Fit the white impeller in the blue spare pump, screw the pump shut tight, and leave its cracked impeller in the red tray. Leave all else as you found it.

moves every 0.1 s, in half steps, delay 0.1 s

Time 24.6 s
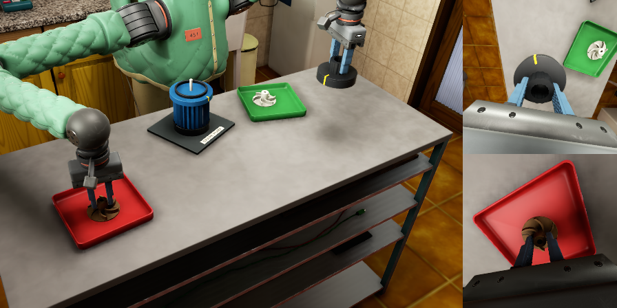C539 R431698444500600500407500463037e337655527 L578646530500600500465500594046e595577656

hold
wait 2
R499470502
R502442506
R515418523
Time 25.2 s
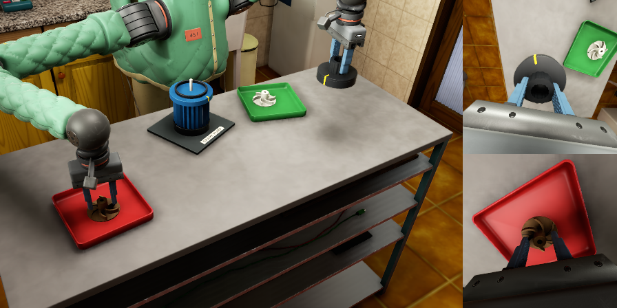C539 R431696444500600500407500463044e337655527 L578646530500600500465500594046e595577656

R530412541
R547418563
R557438575e516470491
R563446584
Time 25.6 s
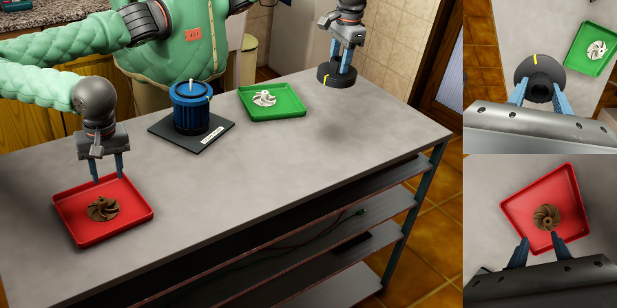C539 R437680451500600500407500463044e338651526 L578646530500600500465500594046e595577656

R563446584
R563450584
R563450584e529462485
R566448585e535456484
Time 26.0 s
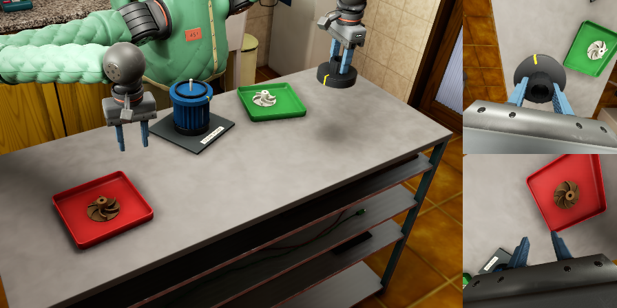C539 R450669468500600500407500463044e342646525 L578646530500600500465500594046e595577656

R563448584e534454486
R564448586
R564450586
R566460587
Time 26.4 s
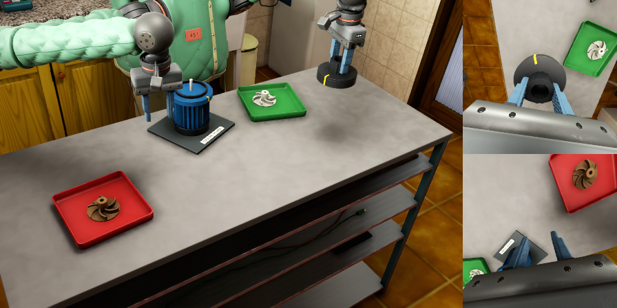C539 R464659486500600500407500463044e348637522 L578646530500600500465500594046e595577656

R567470589e548452484
R568482591e548450486
R570488592e554448487
R571494594e560454485
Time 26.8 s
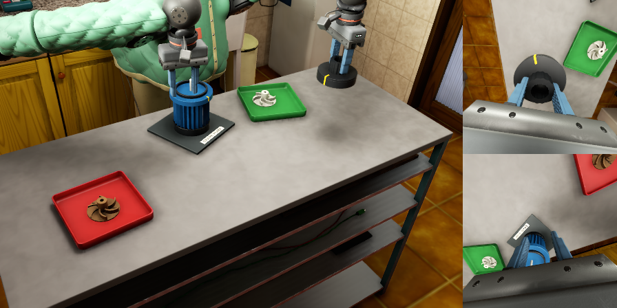C539 R478653504500600500407500463044e356627520 L578646530500600500465500594046e595577656

R572496594e564454484
R572498592e569450487
R569498590e571452488
R568496593e576454489
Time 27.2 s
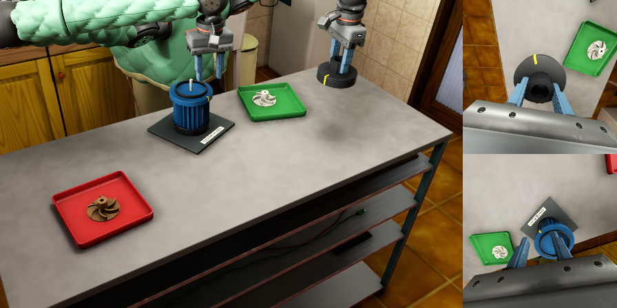C539 R493653523499600500407499463044e369616517 L578646530500600500465500594046e595577656

R570498592e581452492
R569508590e585456492
R567522589e587462492
R560542581e585476490
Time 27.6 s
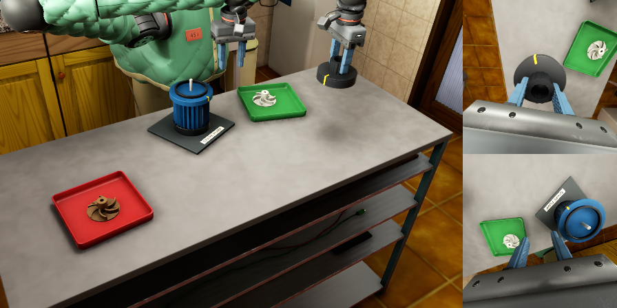C539 R507654541500600500407500463044e385605517 L578646530500600500465500594046e595577656

R554564574e586486488
R550578567e583498485
R546580560e585502484
R547584562e592506486
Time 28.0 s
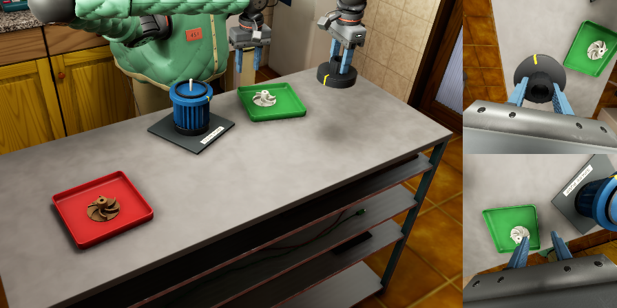C539 R519666557499600500407500463044e402600515 L578646530500600500465500594046e595577655

R547578563e595506490
R546566566e598506493
R544546558e589502498
R534528545
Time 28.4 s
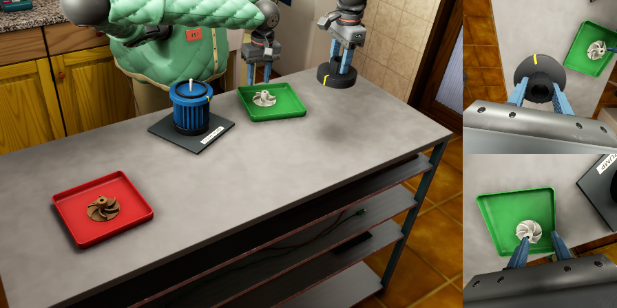C539 R529683569499600500407499463044e421599514 L578646530500600500465500594046e595577655

R521516531
R509504516
hold
R501496502
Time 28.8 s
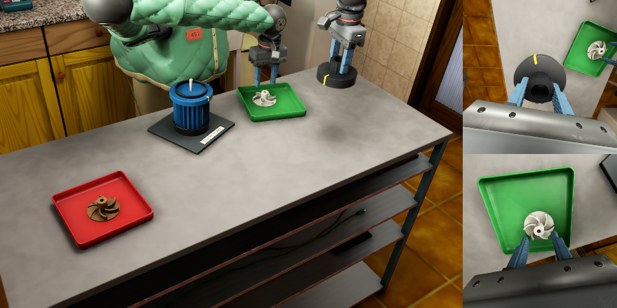C539 R534688576500600500407500463044e430598514 L578646530500600500465500594046e594577655

hold
R501500502
R502512499
R503526497
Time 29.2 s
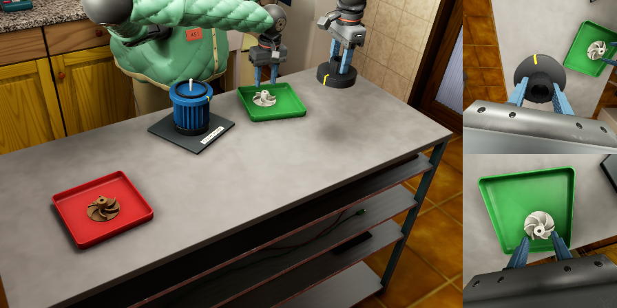C539 R534688576500600500407500463044e430598514 L578646530500600500465500594046e595577655

R503536497
R502536499e519518493
R501526502e518514497
R501516504
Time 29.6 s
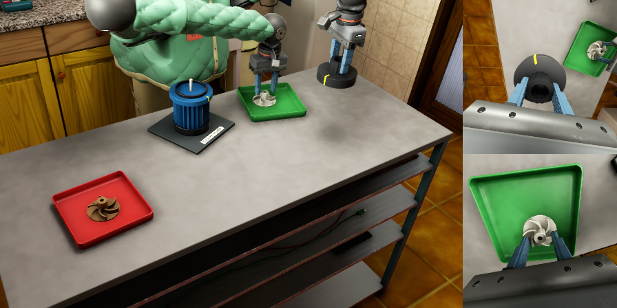C539 R535695575500600501407500463044e433601513 L578646530500600500465500594046e595577655

hold
hold
hold
R501498502498500501468
hold
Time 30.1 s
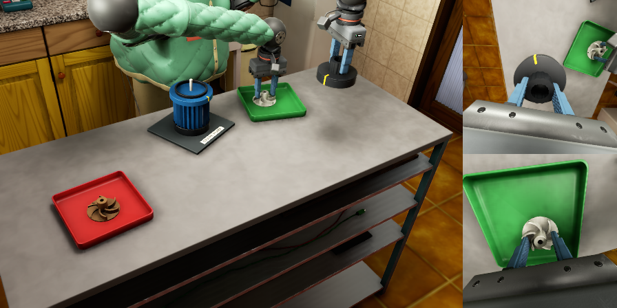C539 R535697575500600500407500463044e434602513 L578646530500600500465500594046e595577655

R499498504500500500500
hold
hold
R501498502
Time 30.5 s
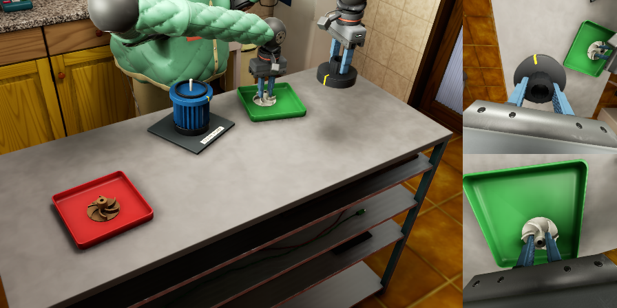C539 R535697575500600500407500463021e434602513 L578646530500600500465500594046e595577655

hold
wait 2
R501472502
R498444501
R483418492e459480508
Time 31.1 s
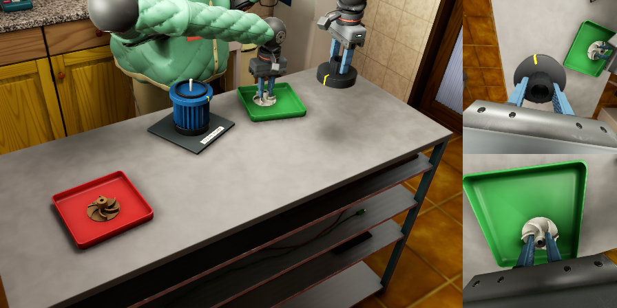C539 R535696575500600500407500463021e433602513 L578646530500600500465500594046e595577655

R467404480e436480508
R451402468e416490503
R442410458e409502501
R437416454e407508502
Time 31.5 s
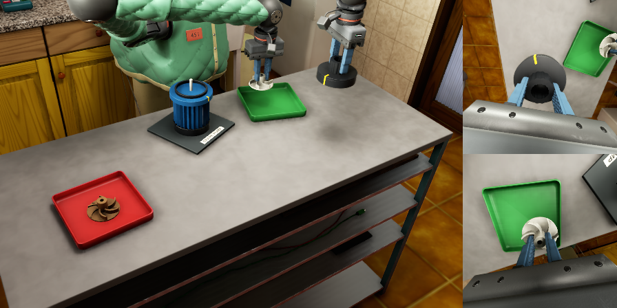C539 R529678571500600500407500463021e419597515 L578646530500600500465500594046e594577655

R437418454e409512503
R435420454e412516504
R431428453e412522506
R424436447e408532505
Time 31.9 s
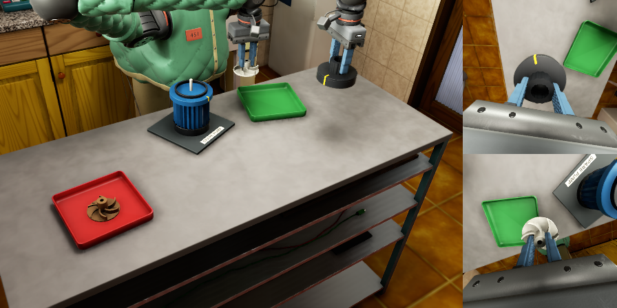C539 R516661561500600500407500463021e398598516 L578646530500600500465500594046e595577655

R420448444e410542505
R417460441e412550504
R414472439e414558504
R413480437e414562506
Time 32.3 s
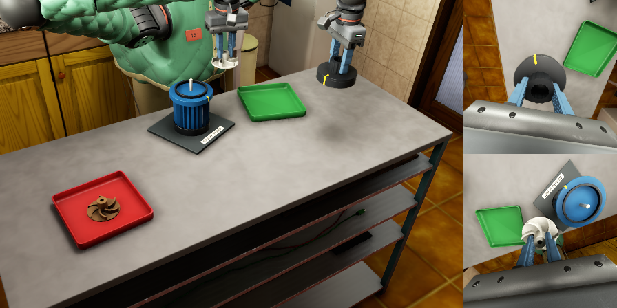C539 R499650549500600500407500463021e377606518 L578646530500600500465500594046e595577655

R419490442e425562507
R434504452e440556507
R450514464
R471518479
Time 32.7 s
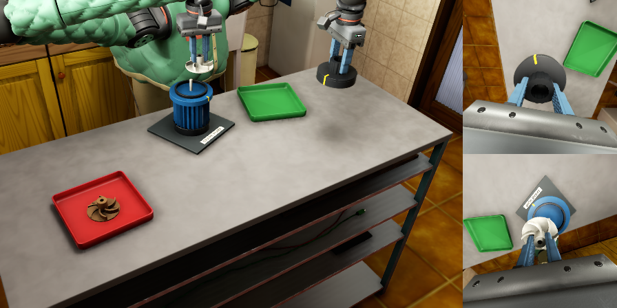C539 R482649536500600500407501463021e360619521 L578646530500600500465500594046e595577656

R486518494
R496510501
hold
hold
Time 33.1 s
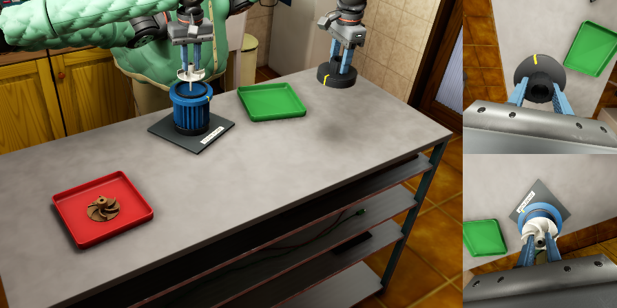C539 R478653533500600500407500463021e356624521 L578646530500600500465500594046e595577656

R501498502
R501500502
R500504500
R501506502
R499506502
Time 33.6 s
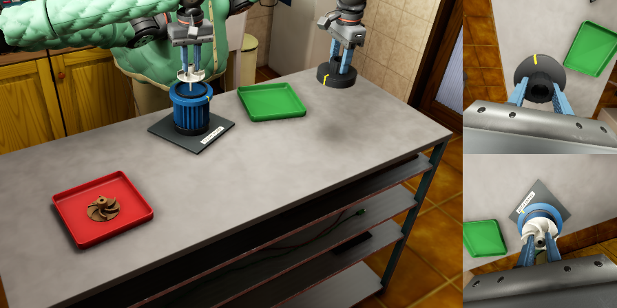C539 R478653532500600500407500463021e356624521 L578646530500600500465500594046e595577656

R499506504
R501508504
R501508502
R501508502
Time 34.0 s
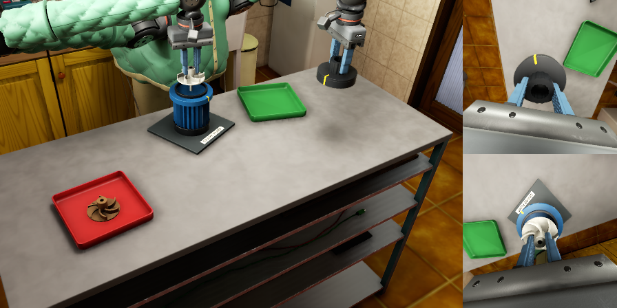C539 R478656533500600500407500463021e356625521 L578646530500600500465500594046e595577656

R501506502
R501506504
R499508504
R499508502
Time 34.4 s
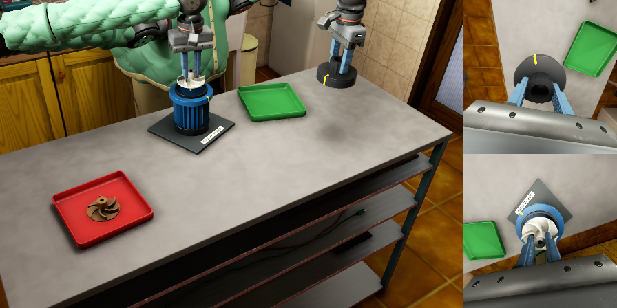C539 R478658532500600500407500463021e356626520 L578646530500600500465500594046e595577656

R501508502
R501508504
R501508504
R499508502e500500500
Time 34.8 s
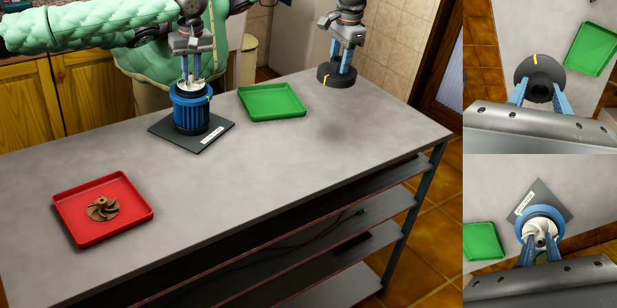C539 R478660532500600500407500463021e355627520 L578646530500600500465500594046e595577656

R499508502
R499508504
R501508504
R501508502
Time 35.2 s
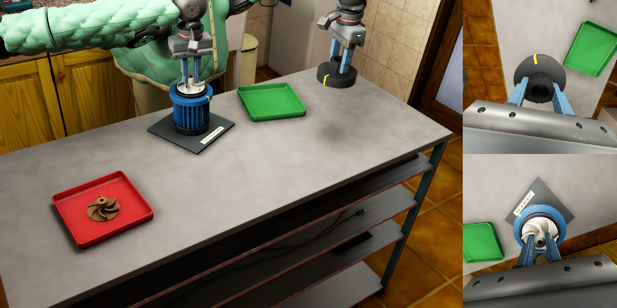C539 R478662532500600500407500463021e355628520 L578646530500600500465500594046e595577656

R501508502
R501508504
R501508504
R499506502
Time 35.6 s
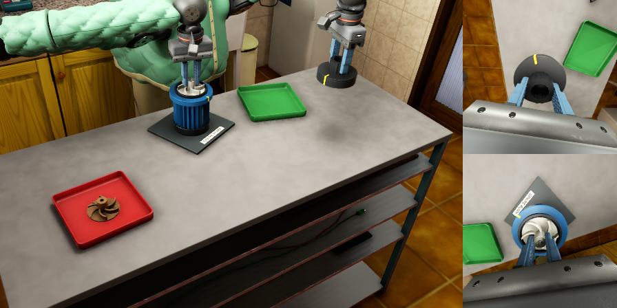C539 R478665532500600500407500463021e355629520 L578646530500600500465500594046e595577656

R499508502
hold
hold
R501500502
R501496502500500500523
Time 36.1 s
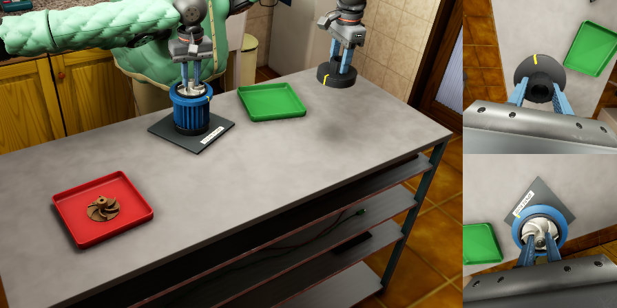C539 R478665532500600500407500463021e355629520 L578646530500600500465500594046e595578655

R501494504
hold
hold
R499492504 L495494505
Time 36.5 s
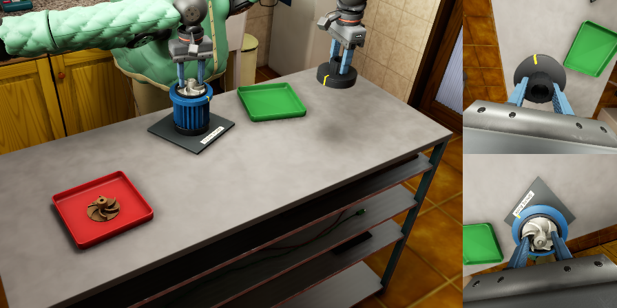C539 R478665532500600500407500463044e355629520 L578646530500600500465500594046e595578655

R499470502 L474496505
R497446497 L449496504
R485436471e497488505 L420496504e470490473
R473440441e486502508 L400494506e461484472
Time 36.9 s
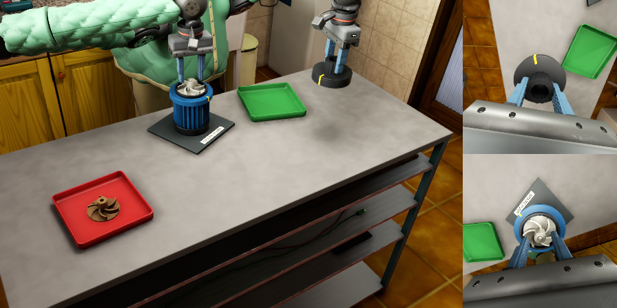C539 R478659532500600500407500463044e355627520 L573646530500600500465500594046e594577655

R460458418e479520506 L390494507e458484468
R457478406e478530504 L390496507e460488468
R456490398e478532504 L390496507e457488465
R454492397e482530503 L390498508e455490465
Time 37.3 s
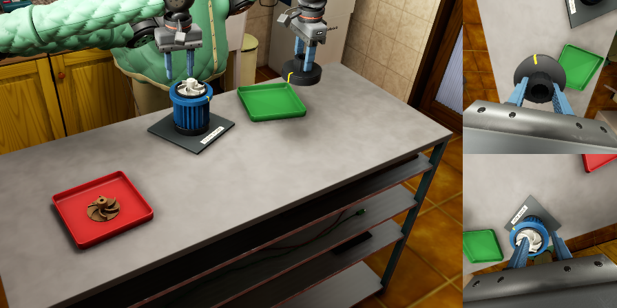C539 R470651516500600500407500463044e350630522 L551646530500600500465500594046e585571652

R454490397e486526502 L390496507e450490462
R455490401e490520501 L392494508e450492462
R454490399e494514500 L392494508e447492461
R454492399e498510499 L390496507e443494460
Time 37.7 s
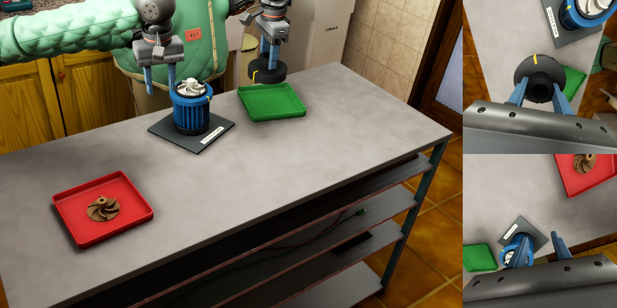C539 R461649494500600500407500463044e346636524 L528646531500600500465500594046e575567647

R460492410e503506497 L391496506e440496459
R465492423e507502496 L392498508e440498459
R475492443 L390496508e438498457
R486492466 L394496507e436500458
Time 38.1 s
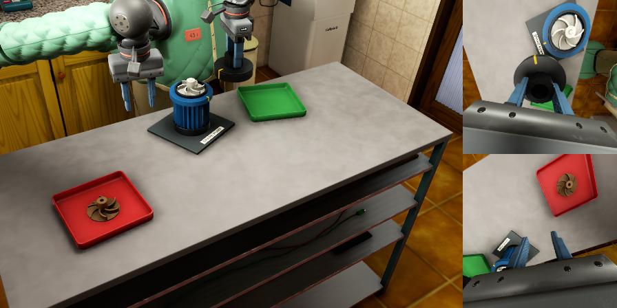C539 R452648474500600501407500463044e345637524 L504646532500600500465500594046e563563642

R494494487 L398502506e436504458
L406514506e440510457
L435530504e459516458
L466542504e477520463
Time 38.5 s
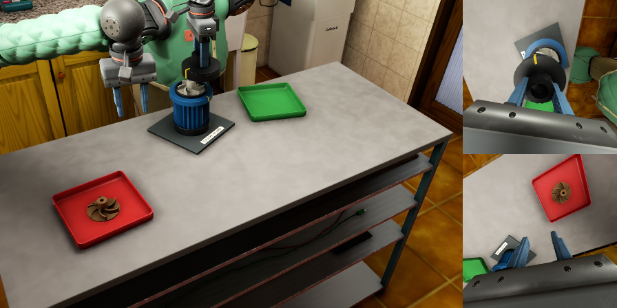C539 R450648469500600500407500463044e346637524 L483648533500600500465500594046e550562637

L488540503
L499526504
L501510504
hold
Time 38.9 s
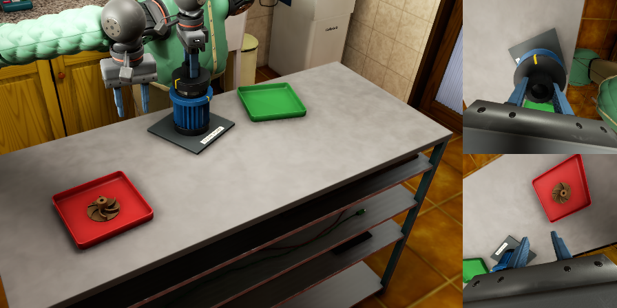C539 R450648469500600500407500463044e346637523 L478656533500600500465500594046e548563633

R499496502
hold
L501498504
L501504502
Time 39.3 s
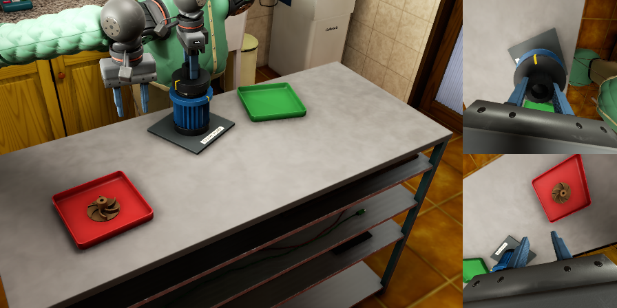C539 R450648469500600500407500463044e346637523 L478656533500600500465500594046e548564633

L501510502
L501512502
L499510502
L499506504
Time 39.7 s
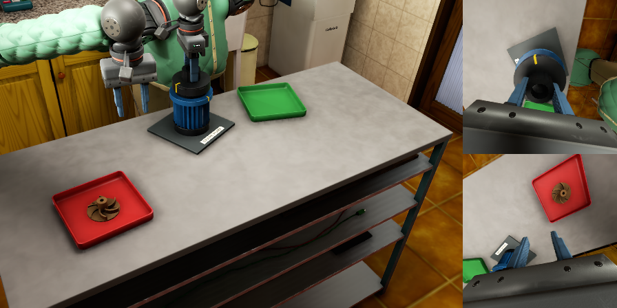C539 R450648469500600500407500463044e346637523 L478659532500600500465500594046e548565632

L501506504
L501502504500510500500
L501502504500524500500
L501502504500542500500e516530475
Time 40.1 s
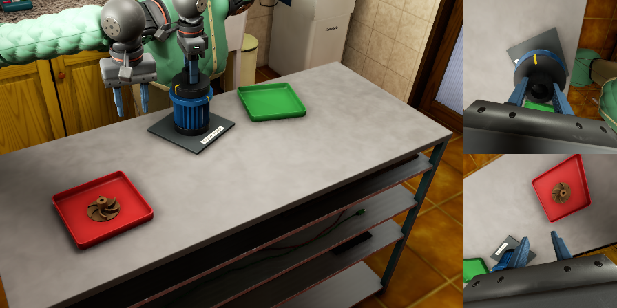C539 R450648469500600500407500463044e346637523 L478660532500600500467500595046e549565631

L501502502500550500500
L501502502500536500500
hold
hold
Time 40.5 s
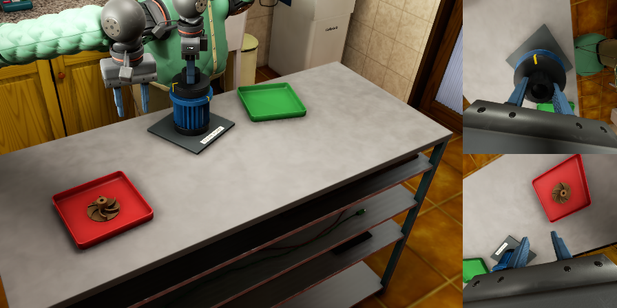C539 R450648469500600500407500463044e346637523 L478660532500600500495500600046e553569629

L501502504500530500500
L501502502500560500500e529542469
L501502502500584500500
L501502502500598500500e538562460
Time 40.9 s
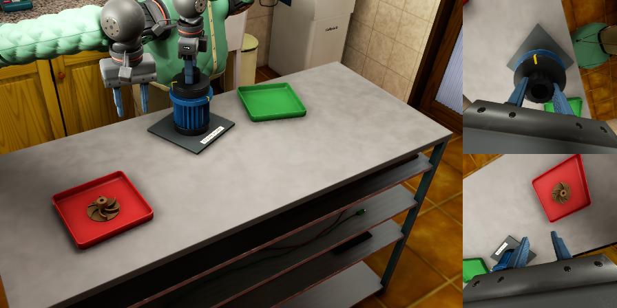C539 R450648469500600500407500463044e346637523 L478660532500600500517500599046e557572628

L501500502500608500500
L501500502500606500500e535568461
L501500502500606500500
L501500502500606500500e527566463
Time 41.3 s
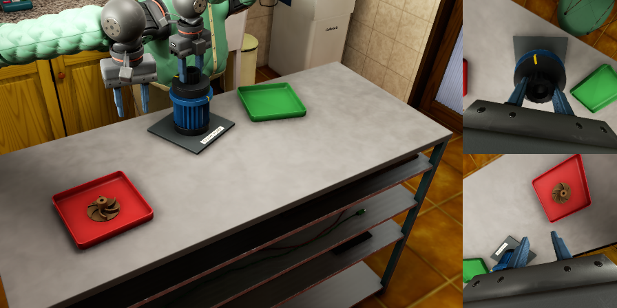C539 R450648469500600500407500463044e346637523 L478660532500600500578500562046e566583622

L501500502500606500500
L501500502500608500500e519566463
L501500502499608498500
L499500502499606498500e512562468
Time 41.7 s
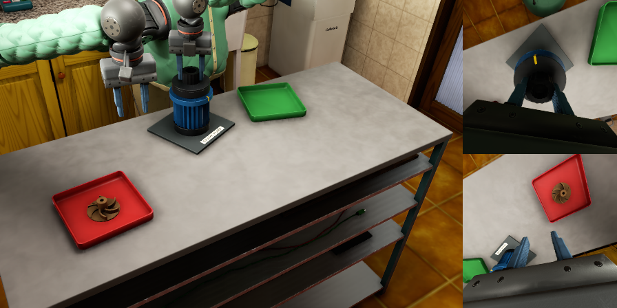C539 R450648469500600500407500463044e346637524 L478660532500600500600500490046e572595617

L499500502499608498500e510560468
L499500502499608498500
L499500502499606498500e504556472
L499500502499606498500
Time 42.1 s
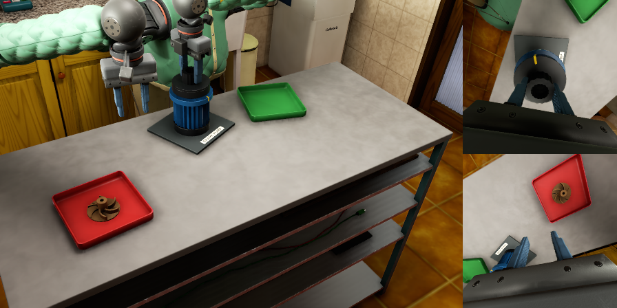C539 R450648469500600500407500463044e346637524 L478660532500600500565500424046e576606613

L499500502499604498500e499550475
L499500502500606500500
L499500504500610500500e500550477
L499500504500606500500
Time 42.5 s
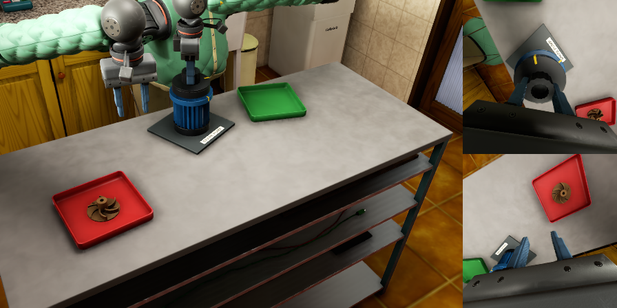C539 R450648469500600500407500463044e346637524 L478660533500600500494500400046e578616609

L499500504500608500500e496544480
L499500504500606500500
L499500504500608500500
L501500504500608500500e495544481
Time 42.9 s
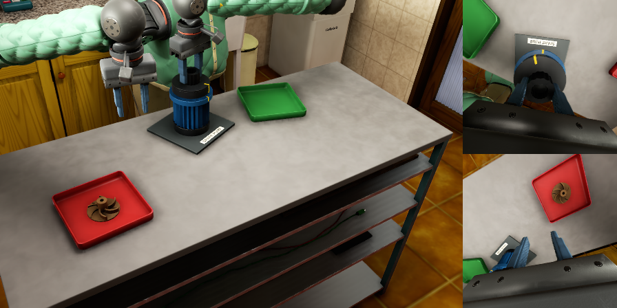C539 R450648469500600500407500463044e346637524 L478660533500600500427500432046e579623606

L501500504500606500500
L501500504500606500500e494530487
L501500504500590500500e493494498
L503500503500576500500e494484502
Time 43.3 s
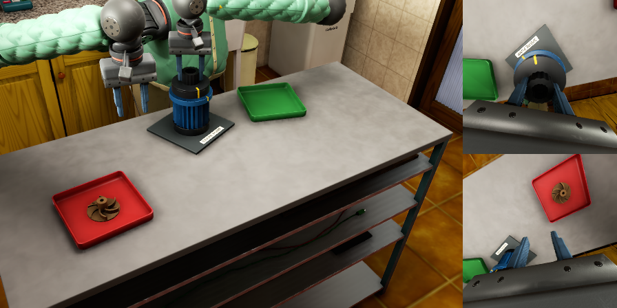C539 R450648469500600500407500463044e346637524 L478661533500600500400500501046e579630604

L503500503500552500500
L503500503499532498515
L503500503499516498500
hold
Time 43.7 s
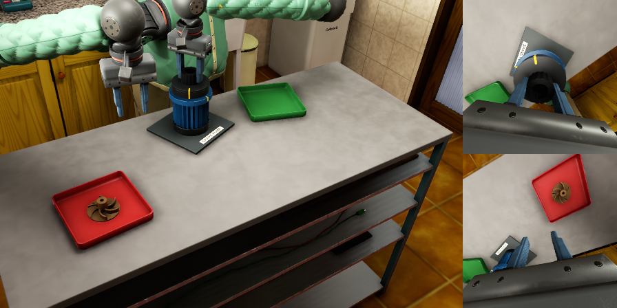C539 R450648469500600500407500463044e346637524 L478661533500600500409500541048e579628605

hold
hold
hold
L501498502500468500500
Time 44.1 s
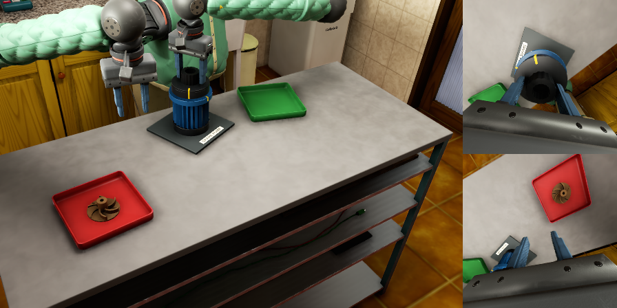C539 R450648469500600500407500463044e346637524 L478661533500600500410500543061e579628605

L501498502500432500500e492486500
L501496504500406500500
L499494504500394500500e491470505
L499496504498388501500
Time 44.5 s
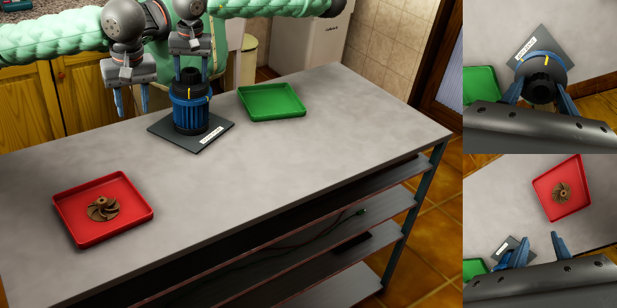C539 R450648469500600500407500463044e346637524 L478661533500600500400500493061e579624606

L501496502498388501500e491470507
L501498502500386500500e488466508
L501496502500390500500
L499496502498386501500e486462508
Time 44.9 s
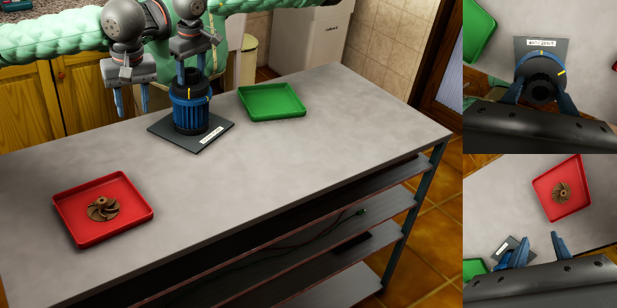C539 R450648469500600500407500463044e346637524 L478661533500600500436500423061e578616609

L501496504498386501500e484458511
L501496504500388500500
L499498504501390502500e477462509
L501498502500388500500
